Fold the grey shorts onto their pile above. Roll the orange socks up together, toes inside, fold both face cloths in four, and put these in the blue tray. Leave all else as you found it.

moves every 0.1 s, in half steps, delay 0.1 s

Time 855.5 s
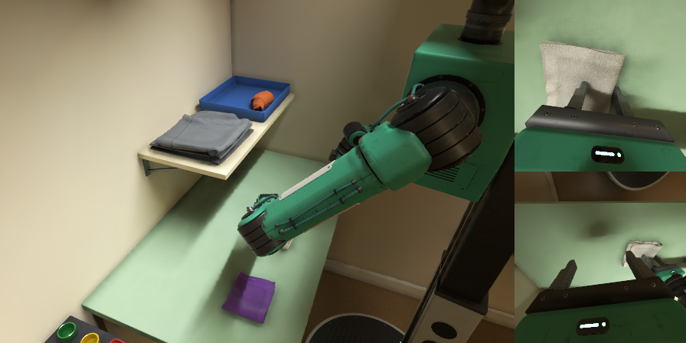C534 R578688523474596506480501402096e685641526 L521731484511597522453524415049e509630393

L504500505506500497494
L504500505506500497500
hold
L502500501503500499500
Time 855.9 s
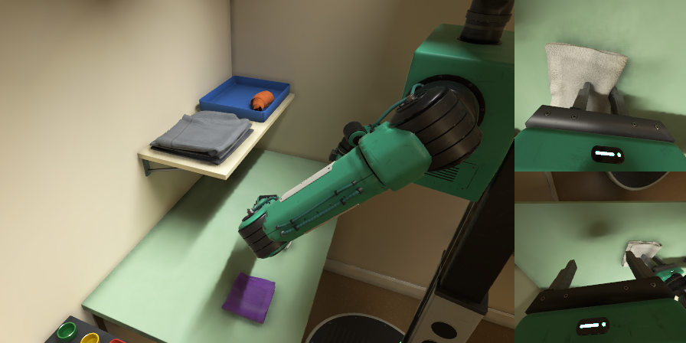C534 R578688523474596506480501402096e685641526 L522731486513596526454529416037e510631392

hold
hold
L503500502505500499494
L502500504509500496500
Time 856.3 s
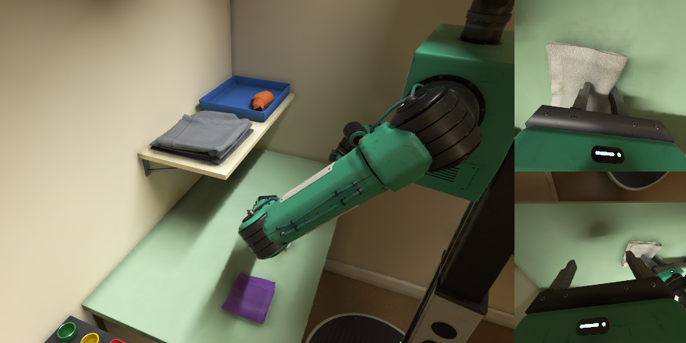C534 R578688523474596506480501402096e685641526 L522731486514595526454530416038e510631392

L504500505511500493494
L504498505513500494500e500500493
L505498503512500495494
L504498505510500494500
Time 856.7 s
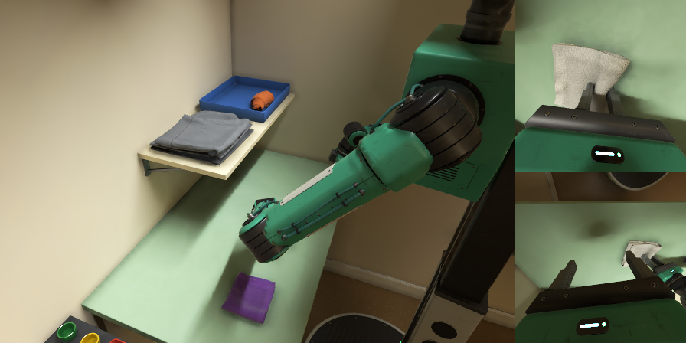C534 R578688523474596506480501402096e685641526 L523731487518593533455538419027e510631389

L502500504510500494494
L502498504510500494500
L503500499506500497494
L503500499
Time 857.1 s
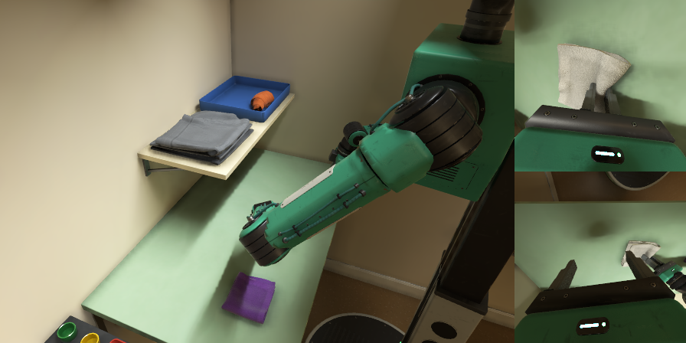C534 R578688523474596506480501402096e685640526 L523731488522589540457545422017e511632387

L503500499503500499495
L503500499500500500500
L501500498500500500495
hold
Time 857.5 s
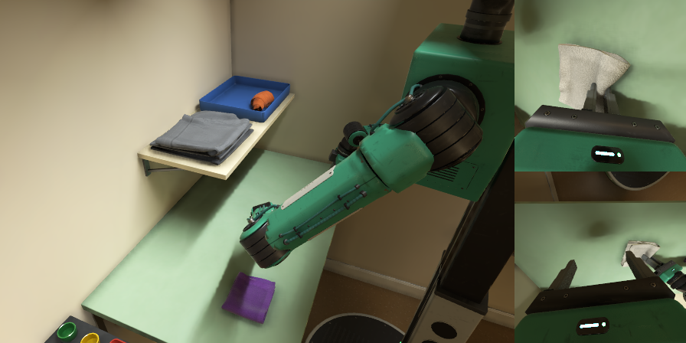C534 R578688523474596506480501402096e685640526 L523731488522588542458547423013e511632387

hold
hold
L504490500
L505480503499500502500
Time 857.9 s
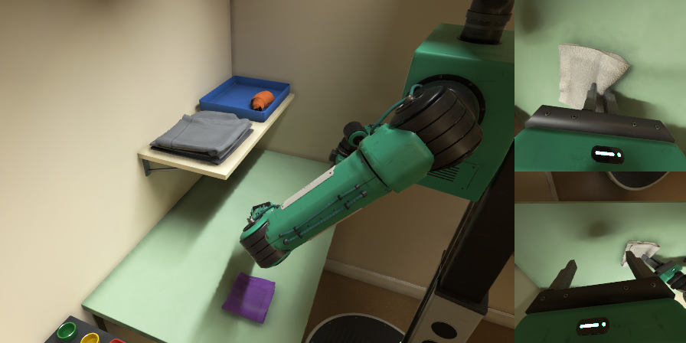C534 R578688523474596506480501402096e685640526 L523730488522588542458547423013e511632387

L506468506
L508460509497500501500
L507456511497500501500
L507456511497500501500
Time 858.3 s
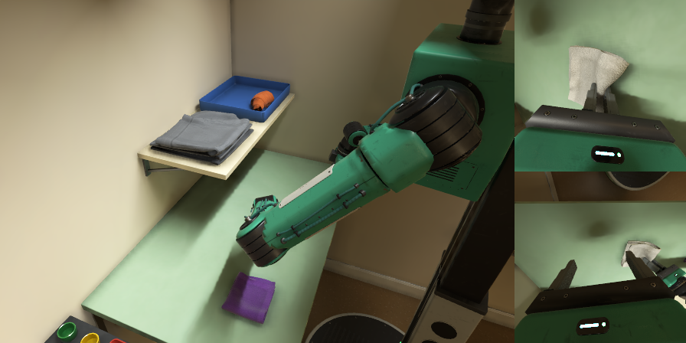C534 R578688523474596506480501402096e685640526 L525724490521589540457546422013e509630386

L509456512496500502500
L511458513496498502500e485484514
L512458516496498502500
L513460514495498501500
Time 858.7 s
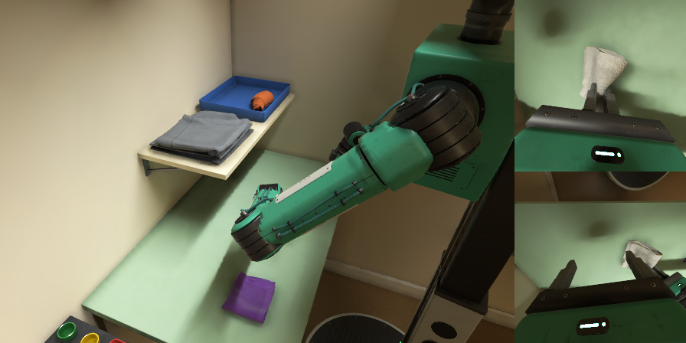C534 R578688523474596506480501402096e685640526 L526715493519590538458543420013e506627387

L513458514494498503500
L512456511495498504500
L508456507496498502500
L506456501496498502500
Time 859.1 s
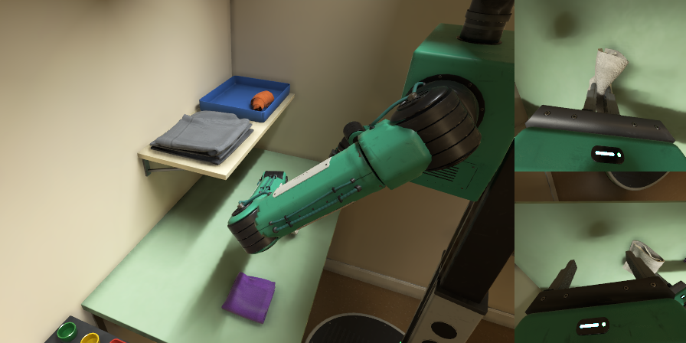C534 R578688523474596506480501402096e685640526 L529706496517592535458539418013e504625390

L505454499496498502500
L506454497498496503500
L505456496498496503500e486482501
L503456495498496503500
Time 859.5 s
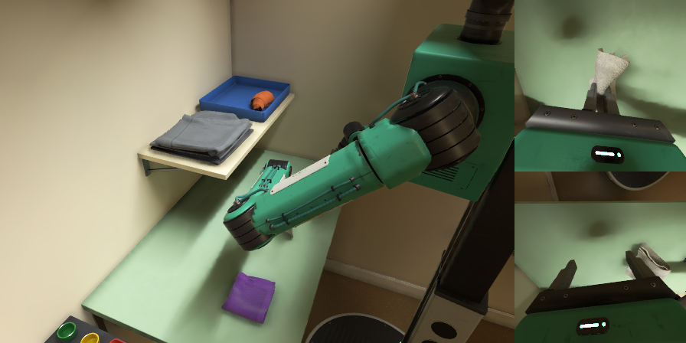C534 R578688523474596506480501402096e685640526 L530697496514593534459537416013e502622390

L502454492498496503500
L503456490
L502464492499498502500
L501476494
